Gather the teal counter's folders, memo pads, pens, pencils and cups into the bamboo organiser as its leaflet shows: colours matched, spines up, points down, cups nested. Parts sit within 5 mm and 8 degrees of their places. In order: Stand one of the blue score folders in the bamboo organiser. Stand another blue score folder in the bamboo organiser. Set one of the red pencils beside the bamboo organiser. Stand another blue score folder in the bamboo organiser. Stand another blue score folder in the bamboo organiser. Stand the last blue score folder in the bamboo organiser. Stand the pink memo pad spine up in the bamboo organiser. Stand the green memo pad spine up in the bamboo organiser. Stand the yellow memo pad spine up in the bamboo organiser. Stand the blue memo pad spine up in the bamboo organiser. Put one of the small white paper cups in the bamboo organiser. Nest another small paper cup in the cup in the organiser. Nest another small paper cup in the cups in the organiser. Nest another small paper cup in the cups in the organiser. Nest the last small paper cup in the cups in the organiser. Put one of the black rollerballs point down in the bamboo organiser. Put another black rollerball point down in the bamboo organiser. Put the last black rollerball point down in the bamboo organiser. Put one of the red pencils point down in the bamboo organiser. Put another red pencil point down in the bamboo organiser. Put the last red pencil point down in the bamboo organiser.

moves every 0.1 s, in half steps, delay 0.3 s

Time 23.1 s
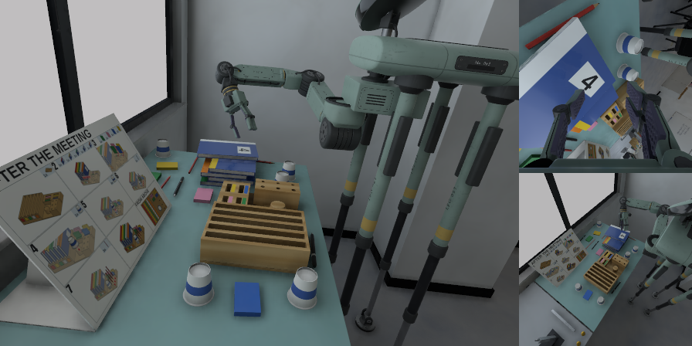C524 R497584532541573445567435464060e561542578

R489486536468540475500
R484488551465542480500e528526508
R480492561464544486500e529522507
R476506568462546492500e531542511
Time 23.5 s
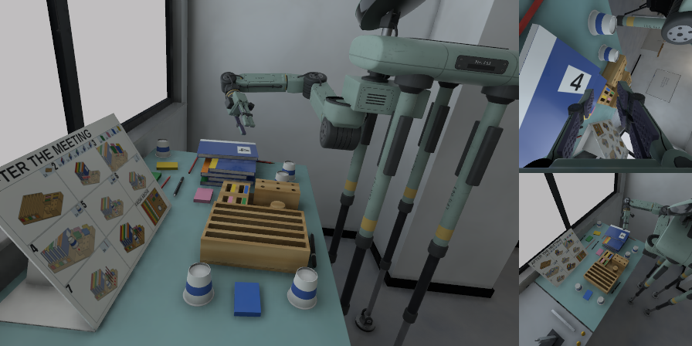C524 R497581535535549420540415466036e565544579

R474524571463544495500
R474552566464544496500
R476574556468546494500
R481588538476542485500
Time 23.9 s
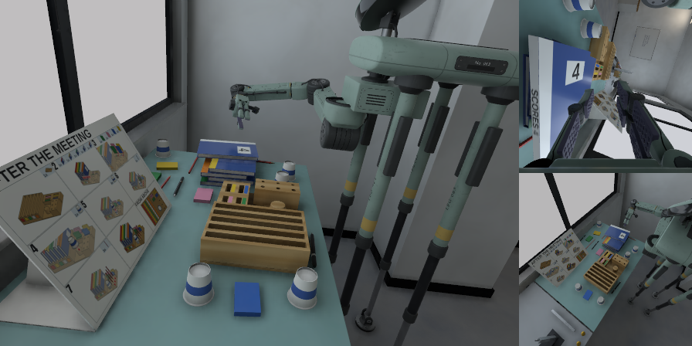C524 R493580547511522403521404480036e571551581

R485586519487536480500
R491568506493526481500
R496546500498516484500
R497524498501508491500
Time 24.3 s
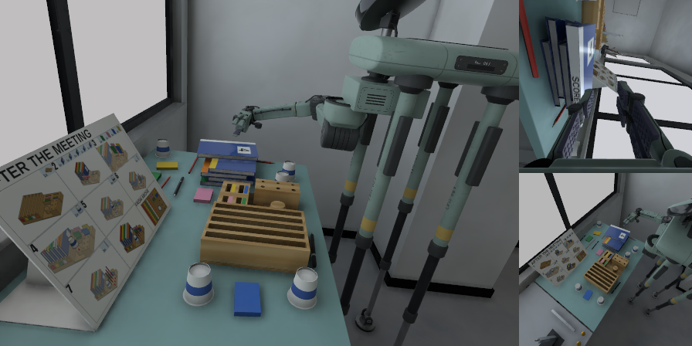C524 R488594559480500402511401498036e578567583

hold
hold
R502500501500500500500
R499500497
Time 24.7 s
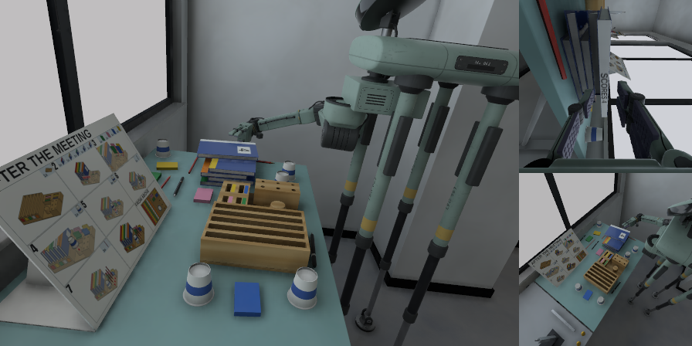C524 R486604560467500406500400500036e583571582

R495500485
R491500470
R485500460
R484500454
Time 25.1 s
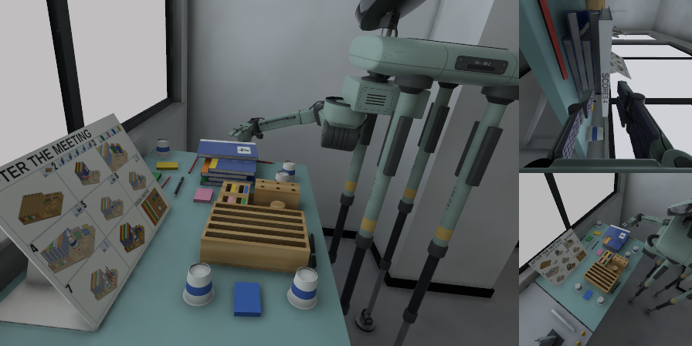C524 R486605560467500406500400500036e583571582

R487500461
R491500473
R496500488
hold
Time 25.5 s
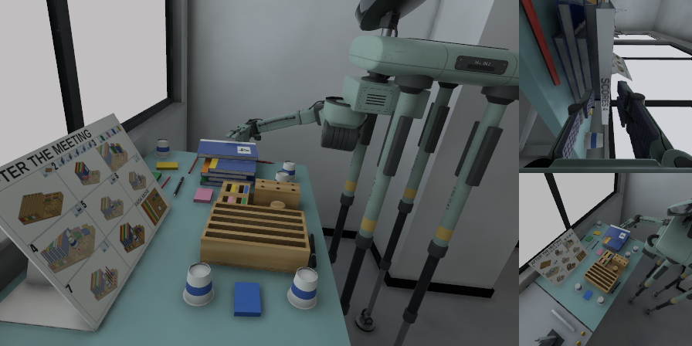C524 R484605552467500406500400500036e583571582

R500500500
R500500500500500500472
hold
hold
hold
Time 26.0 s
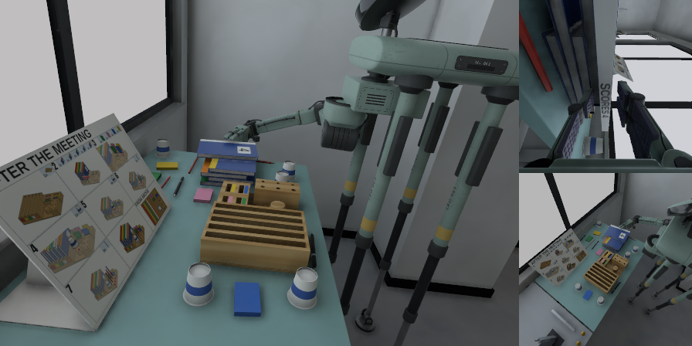C524 R483605548467500406500400500036e583571582

hold
hold
hold
hold
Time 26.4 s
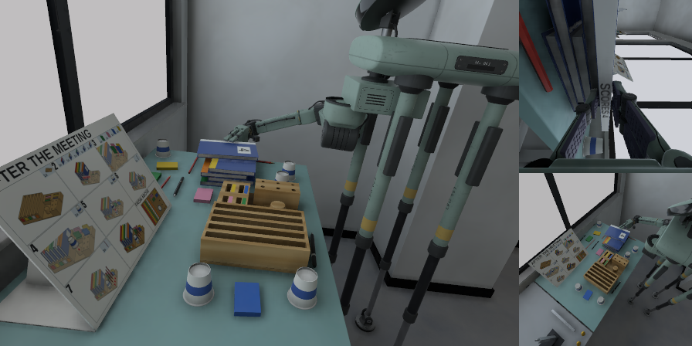C524 R483605548467500406500400500016e583571582

hold
hold
R500484500502498501500
R500468496502494504500
R503450481506482513500
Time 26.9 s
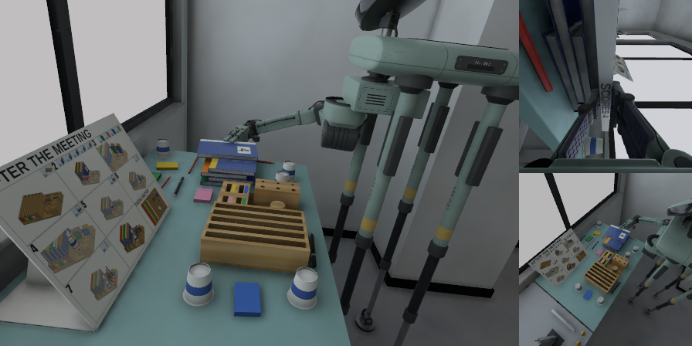C524 R483605548467500406500400500016e583571582

R505442466509468523500
R507436445513460528500
R509438427516456527500
R510440414517454525500
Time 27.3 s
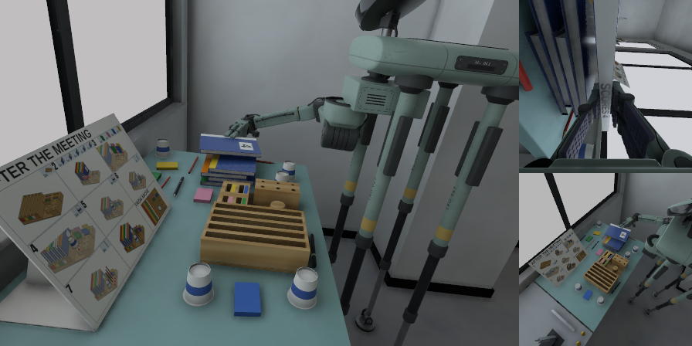C524 R483597546476502403507400496016e582567583

R510444407515454524500
R512448403513454525500
R512452403510456525500
R512454403509454527500
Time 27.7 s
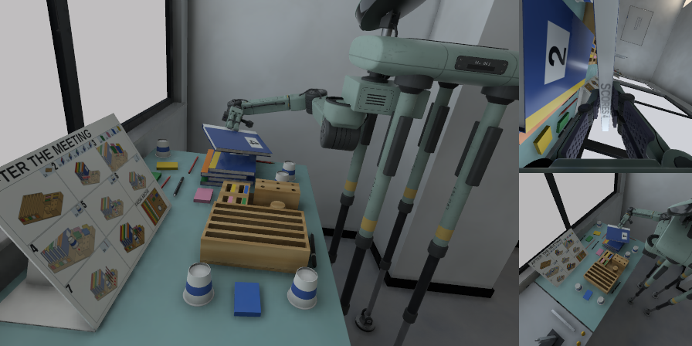C524 R485585530507513401528405489016e571559582

R514456404506454528500
R517458404504454531500
R516464408501456532500
R518464409498454532500
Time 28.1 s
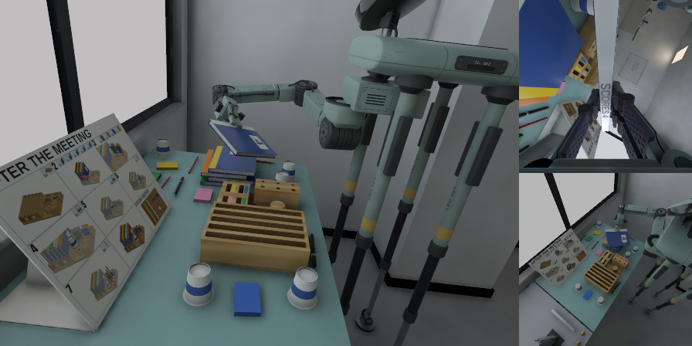C524 R487575509536526410550413495016e557552579

R517468411496454533500
R518470412493456533500
R520472413491456532500
R521474416489458531500
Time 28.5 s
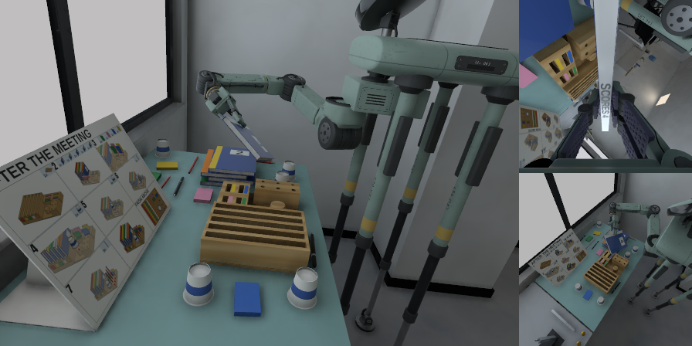C524 R491567490556538426567427514016e541547573

R519474415487456535500
R519476415487458535500
R521480416486458534500
R521484419486458534500
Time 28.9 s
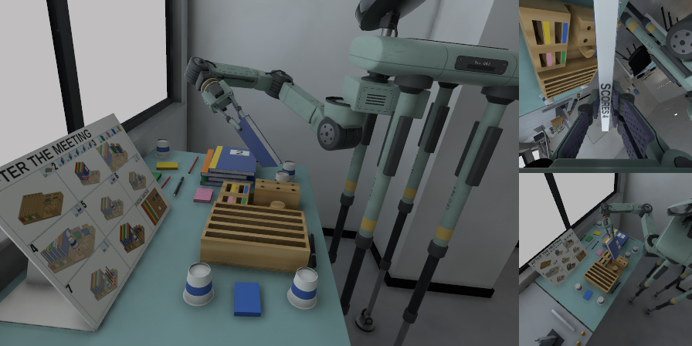C524 R495561472566549444574447541016e526544564

R521484419486458534500
R522486421487458535500
R523490424487460535500
R523494424489458536500
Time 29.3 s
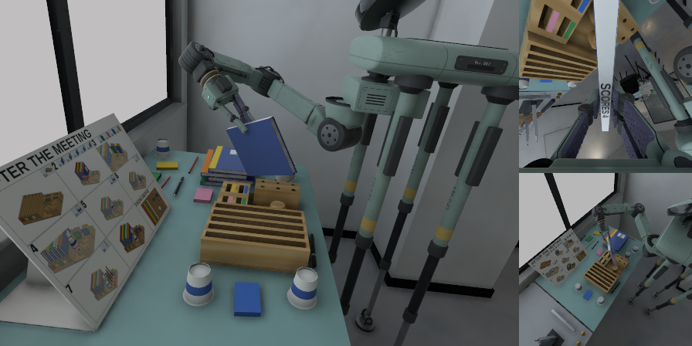C524 R500558454567563460567471568016e512541551

R524498422492458535500
R525506421494454532500
R524516422497454531500
R520526428500458526500
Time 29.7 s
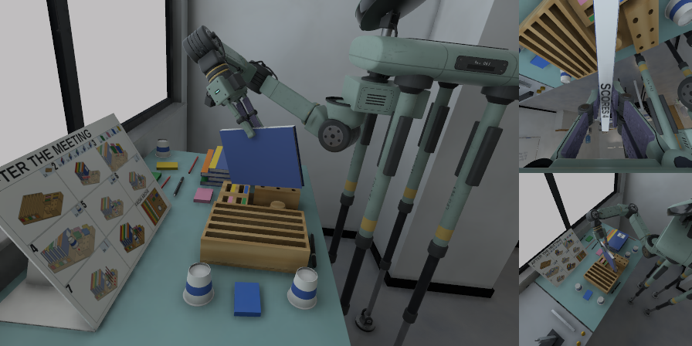C524 R504556438559577475547493588016e503535535

R519530434500462522500
R514528452502472516500
R509524468502480508500
R504512486501490503500
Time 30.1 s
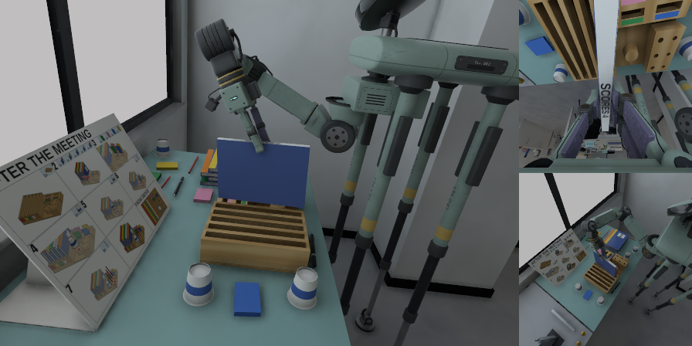C524 R509560422547588492517501599016e496530515

R500504496
hold
hold
R500502500
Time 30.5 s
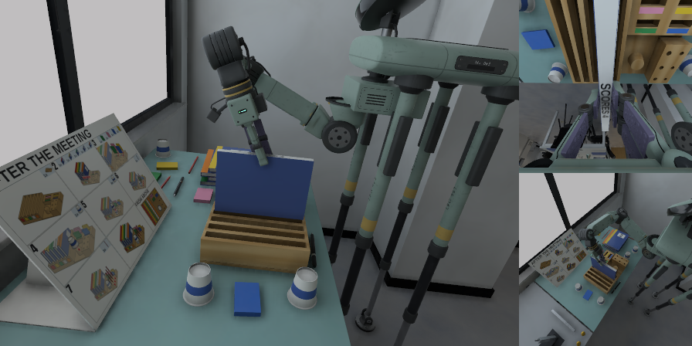C524 R511564416542591498504500600016e494530504

R501506498502500501500
R499508497
R499510497
R499510497
R500510500
